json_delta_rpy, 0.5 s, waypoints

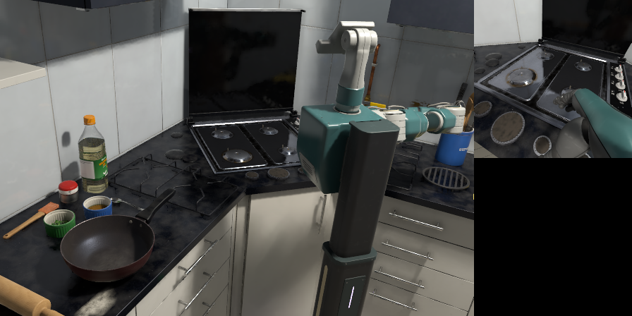R 411 -97 1013, -9 51 -85, 99 13 -3, 96, tips 15 -12 123, 21 106 124, 4 106 125, -13 107 122, -28 104 102. Base. Camera -1022 697 1751, 85 -29 -45, -30 -95 6

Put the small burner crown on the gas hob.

{"arm": {"position": {"x": -2.5, "y": -4.1, "z": -1.2}, "rotation": {"roll": -1.2, "pitch": -1.6, "yaw": 1.5}, "thumb": {"thumb_x": 0.0, "thumb_y": 0.1, "thumb_z": 0.0}, "index": {"index_x": 0.0, "index_y": -0.1, "index_z": 0.0}}, "base": {"forward": -0.4, "left": 0.6, "turn_left": 0.0}}
